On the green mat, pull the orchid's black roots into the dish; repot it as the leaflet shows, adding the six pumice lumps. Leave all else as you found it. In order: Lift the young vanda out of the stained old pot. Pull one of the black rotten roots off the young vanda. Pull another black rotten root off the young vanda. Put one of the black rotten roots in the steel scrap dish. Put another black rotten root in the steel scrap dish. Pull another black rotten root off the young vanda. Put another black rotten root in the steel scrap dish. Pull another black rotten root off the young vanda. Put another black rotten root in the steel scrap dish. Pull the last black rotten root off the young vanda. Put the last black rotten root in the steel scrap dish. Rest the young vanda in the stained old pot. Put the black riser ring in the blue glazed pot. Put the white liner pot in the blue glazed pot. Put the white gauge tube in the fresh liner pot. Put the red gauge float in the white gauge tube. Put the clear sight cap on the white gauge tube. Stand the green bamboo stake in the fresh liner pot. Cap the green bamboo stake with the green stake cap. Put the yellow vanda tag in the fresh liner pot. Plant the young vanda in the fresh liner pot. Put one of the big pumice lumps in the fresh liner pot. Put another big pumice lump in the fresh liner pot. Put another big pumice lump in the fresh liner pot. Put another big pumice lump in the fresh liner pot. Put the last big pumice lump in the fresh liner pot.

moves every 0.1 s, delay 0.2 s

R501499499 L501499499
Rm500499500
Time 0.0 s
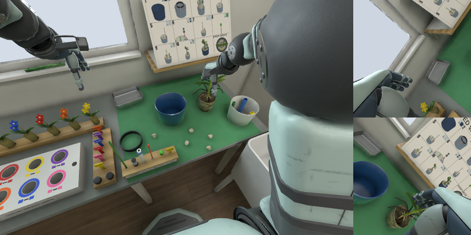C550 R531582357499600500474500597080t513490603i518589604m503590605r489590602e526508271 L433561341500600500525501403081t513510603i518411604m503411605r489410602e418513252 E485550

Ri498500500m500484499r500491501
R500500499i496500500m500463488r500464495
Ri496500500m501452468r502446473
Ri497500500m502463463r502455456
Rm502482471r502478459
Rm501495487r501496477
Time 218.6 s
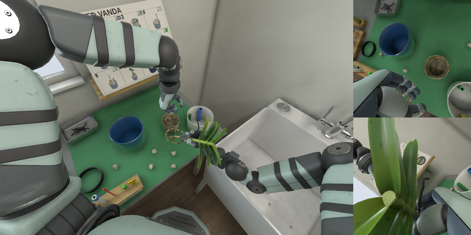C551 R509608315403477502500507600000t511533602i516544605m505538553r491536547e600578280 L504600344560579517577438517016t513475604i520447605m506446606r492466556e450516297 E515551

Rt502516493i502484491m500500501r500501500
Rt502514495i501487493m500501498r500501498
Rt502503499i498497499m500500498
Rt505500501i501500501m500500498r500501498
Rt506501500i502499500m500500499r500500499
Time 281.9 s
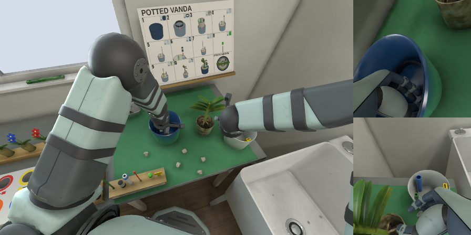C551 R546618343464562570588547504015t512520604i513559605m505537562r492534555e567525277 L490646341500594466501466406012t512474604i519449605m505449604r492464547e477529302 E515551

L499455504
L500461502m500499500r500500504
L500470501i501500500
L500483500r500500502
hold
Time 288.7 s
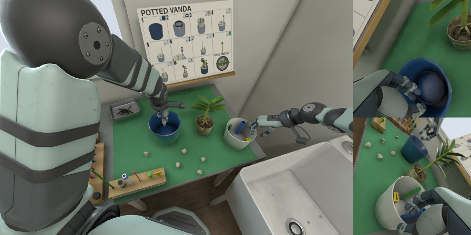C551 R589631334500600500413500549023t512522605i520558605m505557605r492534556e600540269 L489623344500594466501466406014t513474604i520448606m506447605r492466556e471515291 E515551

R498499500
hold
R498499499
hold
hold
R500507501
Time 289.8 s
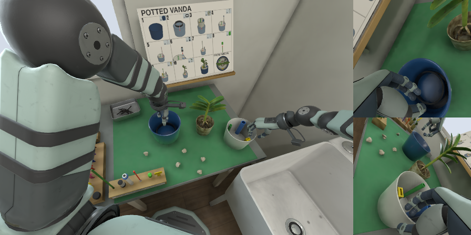C551 R590638335500600500413500549023t512522605i520558605m505557605r492534556e600545272 L489624344500594466501466406014t513474604i520448606m506447605r492466556e471515291 E515551

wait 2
Rt500503500i500498500m500498500
Rt500506500i500495500m500495500
Ri500494500m500495500
Rt500506500i500494500m500495500
Rt500505500i500494500m500495500
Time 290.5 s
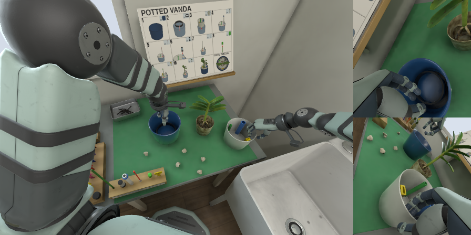C551 R590639335500600500413500549017t512525605i520555606m505554605r492534556e600545272 L489623344500594466501466406014t513474604i520448606m506447605r492466556e471515291 E515551

Rt500505500i500494500m500495500
Rt500505500i500494500m500495500
Rt500505500i500494500m500495500
Rt500505500i499494500m500494500
R499494499502500504500t501505498i499497499m500498499
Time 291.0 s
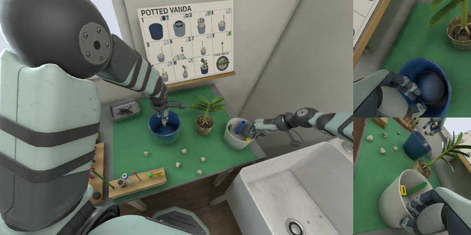C551 R590638335500600500413500549003t512532605i521547606m505548606r492534556e600545272 L489623344500594466501466406014t513474604i520448606m506447605r492466556e471515291 E515551

R500488498504500508500t502514495i498494497m500495497r500500498
R501484498506500511500t503522490i498492496m499492495
R501481498507500513500t503523489i498492495m499491494r500500497
R500482498506500512500t504525489i497490496m499488494
R500486498505500509500r500500498
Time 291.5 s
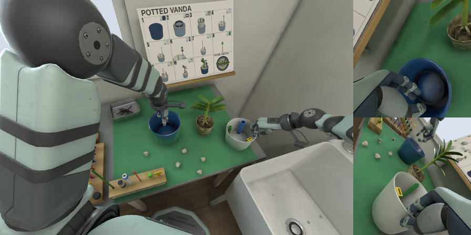C551 R590633335487599507414485548000t512533605i520543606m505546606r492534554e607548266 L489623344500594466501466406014t513474604i520448606m506447605r492466556e471515291 E515551

Rt504522491i497487495r500500498
R499497499501500501500
R498498500i497486494r500500498
hold
Rt503523490i495489495m498487493r500500498
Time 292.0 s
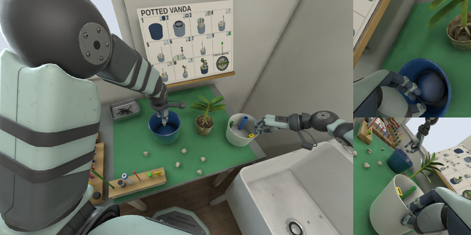C551 R590629335476596513416473547000t512534605i522543606m507546606r492534551e610550263 L489623344500594466501466406014t513474604i520448606m506447605r492466556e471515291 E515551

hold
R494493496t504523490i495490496r500501498 L498492496501502499500
R485482490501500501500 L497480492502504497500
R474472484 L495468487503505496500
R466467479 L494460483503506495500
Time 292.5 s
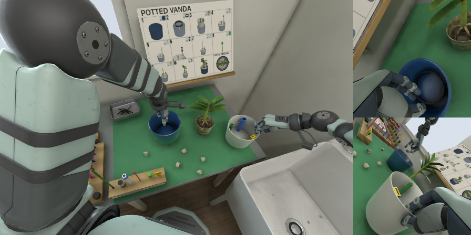C551 R588627334476596513416473547000t512534605i521543606m508546606r492535549e609546261 L489621343500594467499467406014t513474604i520448606m506447605r492466556e468512287 E515551

R462467478500500501500t505523490i497488495r500501499 L494456482504507494500
R459470480 L494455483504508494500
R463478485501500501500i496489495m496486492 L496463486503507495500e460489478
R472487491 L498474490502505497500e439500500
R478492497500499501500 L498481494501503498500e440508510
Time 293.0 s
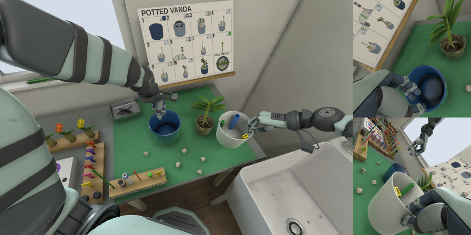C551 R570610325475596514417471547000t513534605i523543606m508546606r492536547e603528254 L487599336506596474484475404014t513474604i520448606m506447605r492466556e453502271 E515551

R479494499500499501500 L497483495501503498500e453511509
R480494497i497487494m498488493 L498483493501503498500e462511507
R474493496501500502500e495496501 L498480491502503498500e465513507
R460494498501500502500e490496508 L498476490503504498500e466515506
R450497502501500502500 L498479491502504498500e475513505
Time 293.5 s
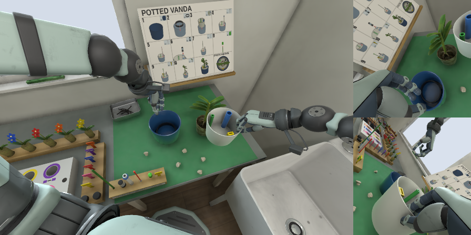C551 R557606322473595515417469546000t513534605i518545606m507545606r492536547e600524253 L486588332509597476478478405014t513474604i520448606m506447605r492466556e426508274 E515551

R447499505502500502500 L497490496e489507503
R447500506502500502500 Le498502502
R448500505501500502500
R449499508502501502500 L501499498
R451499514502501502500t501522490m497488493
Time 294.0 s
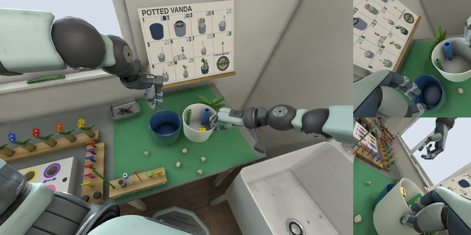C551 R530605325469594517418465546000t515534605i517545606m507544605r492536547e588522263 L486581330510597478473481406014t513474604i520448606m506447605r492466556e419511275 E515551

R456498524502500502500
R463499535501500502500
R472503536501500502500t501522490i500486494m500491495
R482509528
R490510516
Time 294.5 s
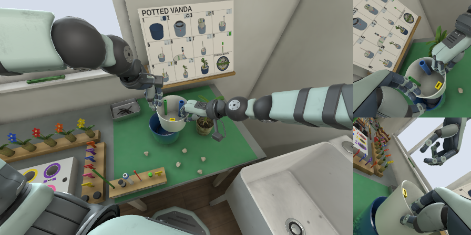C551 R506605338466592518420462545000t514534605i516546606m504543605r492536547e574528278 L486581330510597478473481406014t513474604i520448606m506447605r492466556e420511275 E515551

R497505505
R500500499t499522490i499486495m499490494
hold
hold
Ri499488495m497488493
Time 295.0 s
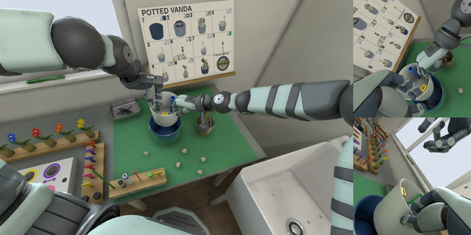C551 R502609345466592519420461545000t514534605i518545606m507544605r492536547e571532281 L486581329510597478473481406014t513474604i520448606m506447605r492466556e419511275 E515551

hold
R503499499
Ri498491496m498488493
Ri498492497
hold
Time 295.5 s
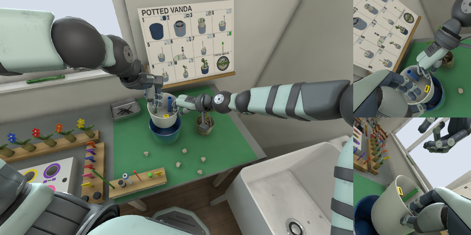C551 R502609345466592519420461545000t513534605i521544606m506545606r492536547e571532281 L486581330510597478473481406014t513474604i520448606m506447605r492466556e419511275 E515551

Ri497493497m497486492
hold
R500504500497501498500
R500511502493502496500i498490496m501490494
R500521501493501496500i498489496m502492496
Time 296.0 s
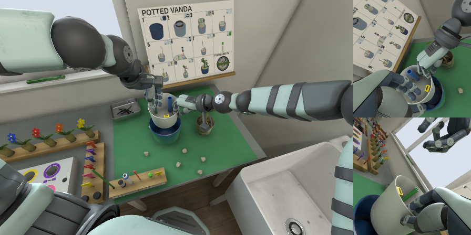C551 R502609345466592519420461546000t513534605i520545606m503545606r492536547e570532281 L486581330510597478473481406014t513474604i520448606m506447605r492466556e419511275 E515551

R500530500496500498500m501491495
R500534500498500499500t500522490i497492497m498487492
R501534499
R501528498
R501521498
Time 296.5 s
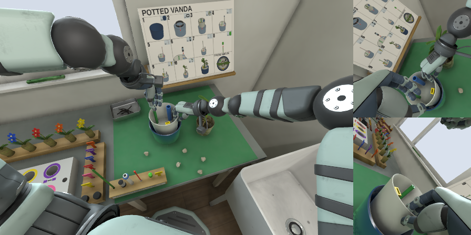C551 R502624346471595510419470550000t512534605i521544606m506546606r492536547e567541287 L486581330510597478473481406014t513474604i520448606m506447605r492466556e420511274 E515551

R500511498
R500503499
Ri497490496
hold
Rt501518492i498491497m499488494
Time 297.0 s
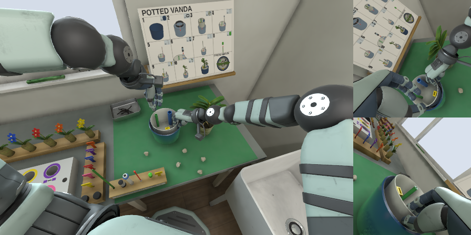C551 R502631346471595511419469549000t512535605i521545606m506546606r492536547e567545290 L486581330510597478473481406014t513474604i520448606m506447605r492466556e420511275 E515551

Rt500508498i499496499m499495498
Rt500499500i500501500m499500500
R502500498m499500500
Rm500500499
Rt500498500i500500499m500500499
Rt500496500i499502499m500501499
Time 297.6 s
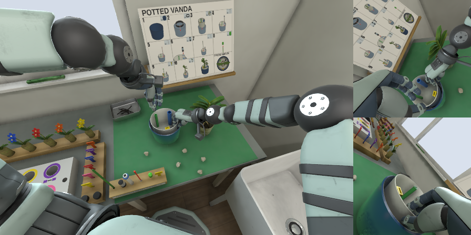C551 R502631346471595511419469549001t512535605i521547607m505549607r492536547e567545290 L486581330510597478473481406014t513474604i520448606m506447605r492466556e420511275 E515551

R502494498t500491500i500506499m500505499r500499502
R502485498t500486500i500509498m500508498r500499504
R503475498t500484500i499510499m500509499r500498505
R504470497t500492500i499505500m500504500r500499505
R504472497t500498500r500499504
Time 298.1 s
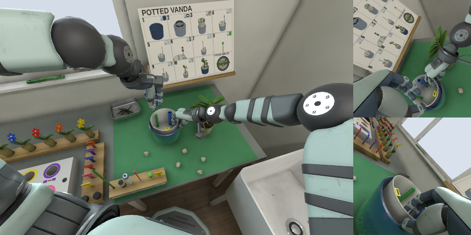C551 R502627345471595511419470550016t513526604i521554605m505555605r492535550e567541287 L486581329510597478473481406014t513474604i520448606m506447605r492466556e419511274 E515551

R502477498t500502500r500500503
R501486499i500499500m500499500
Rr500500501
R500499499
hold
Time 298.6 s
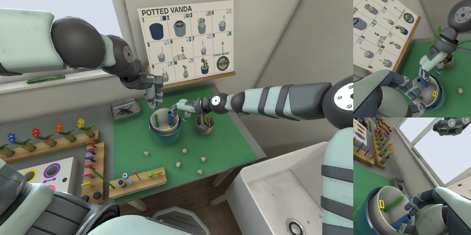C551 R503616345471595511419470550023t513522604i520557605m505557605r492534555e568534284 L486581330510597478473481406014t513474604i520448606m506447605r492466556e419511275 E515551

hold
hold
hold
R500499498
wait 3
B497500506
B492501518
B486502532
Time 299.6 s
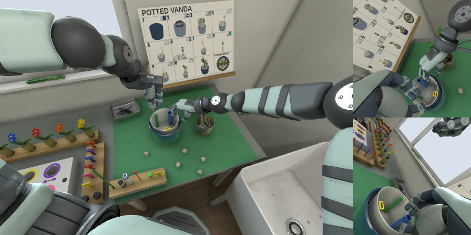C551 R503616345471595511419470550022t513522604i520557605m505557605r492534555e568534283 L486581329510597478473481406014t513474604i520448606m506447605r492466556e419511274 E515551

B479502545
B474502557
B471502565
B469502570
B467502571
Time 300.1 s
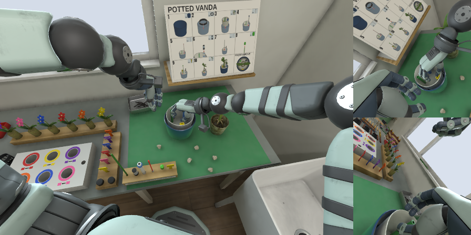C551 R503616344471595511419470549022t513522604i520557605m505557605r492534555e566534283 L486581329510597478473481406014t513474604i520448606m506447605r492466556e417511270 E515551

B468502570
B470502566
B474501559
B478501549
B484501536
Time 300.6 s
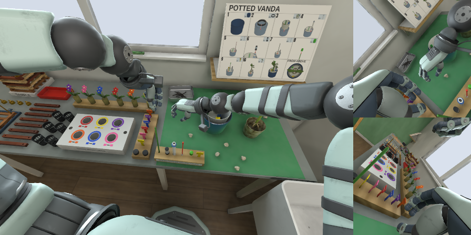C551 R503616345471595511419470549022t513522604i520557605m505557605r492534555e567534284 L486581330510597478473481406014t513474604i520448606m506447605r492466556e419511272 E515551

B490501522
hold
hold
hold
hold
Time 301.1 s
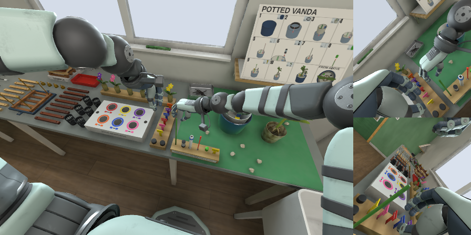C551 R504616345471595511419470550022t513522604i520557605m505557605r492534555e569535284 L486581330510597478473481406014t513474604i520448606m506447605r492466556e420511276 E515551

hold
hold
hold
hold
R502500499500501500500t500499500i500501500m500501500
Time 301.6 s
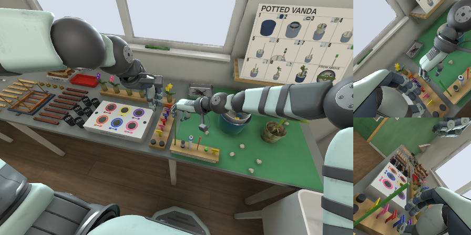C551 R503616345471595511419470549022t513522604i520557605m505557605r492534555e568534284 L486581329510597478473481406014t513474604i520448606m506447605r492466556e420511275 E515551

R504499495499505498500t500496500i500504500m500505500
R506498490497510497500t500494500i500506500m500506500
R507497487496514496500
R509497486496516495500
R510498486496516494500
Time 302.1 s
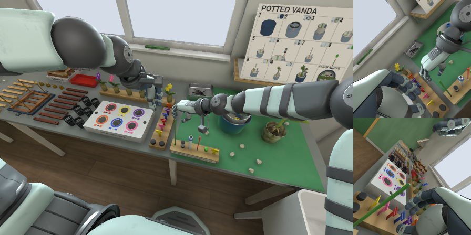C551 R505616342475596510424474559031t512518604i520561605m505561605r492534555e567529280 L486581329510597478473481406014t513474604i520448606m506447605r492466556e419511274 E515551

R510498486495516494500
R510498486495517495500
R510498486496517495500
R509498486496517494500
R509498487496517494500
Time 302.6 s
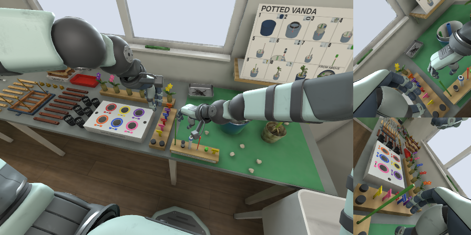C551 R510615335487599507444487582034t512516604i520563605m505563605r492534555e560518272 L486581330510597477473481406014t513474604i520448606m506447605r492466556e420511275 E515551

R510500487495516495500
R510504487495515495500
R507515491497511496500
R504523495499506498500
R502517497
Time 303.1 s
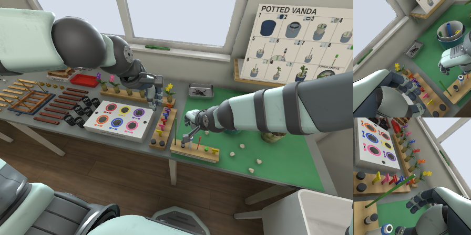C551 R515616329499600501470499595034t512516604i520563605m505563605r492534555e549515268 L486581330510597478473481406014t513474604i520448606m506447605r492466556e420511275 E515551

R501506499500501500500
R501500498
hold
R500500498
R499509498500499499500e504508510
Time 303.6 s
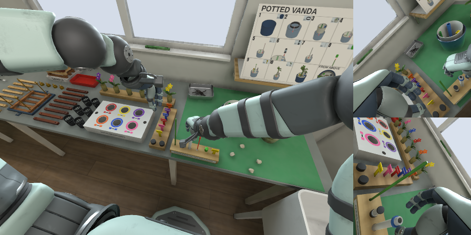C551 R516623328500600500473500596034t512516604i520563605m505563605r492534555e547517270 L486581330510597478473481406014t513474604i520448606m506447605r492466556e420511275 E515551

R498519498e505515517
R499521498500500499500e502516517
R500518498
R500510498
hold
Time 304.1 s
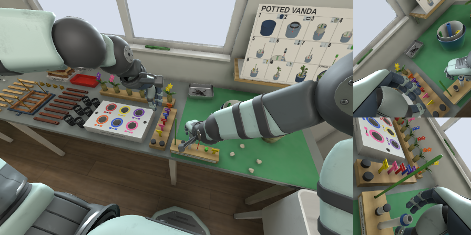C551 R515630327501600500473501596034t512516604i520563605m505563605r492534555e548523276 L486581330510597477473481406014t513474604i520448606m506447605r492466556e420511275 E515551

hold
hold
hold
hold
R501499500
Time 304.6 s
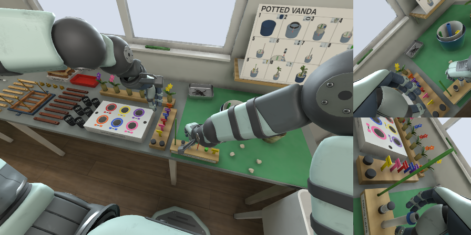C551 R515632327501600500473501596034t512516604i520563605m505563605r492534555e548523277 L486581330510597478473481406014t513474604i520448606m506447605r492466556e420511275 E515551

hold
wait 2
Rt500504500i500497500m500496500
R500500499t500505500i500495500m500495500e505503503
Rm500495500e506504503
Rt500504500i500495500m500495500
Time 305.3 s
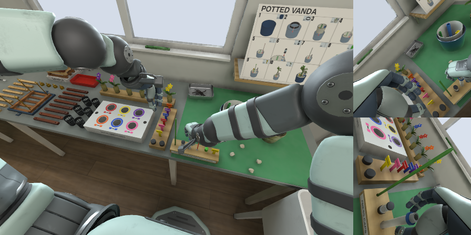C551 R515632327502600500473501596031t513517604i520562605m505561605r492534555e549524277 L486581330510597478473481406014t513474604i520448606m506447605r492466556e420511275 E515551

Rt500503500i500495500m500495500
Rt500503500m500495500
Rt500503500i500495500m500495500
Rt500504500i500495500m500495500
Ri500495500m500495500
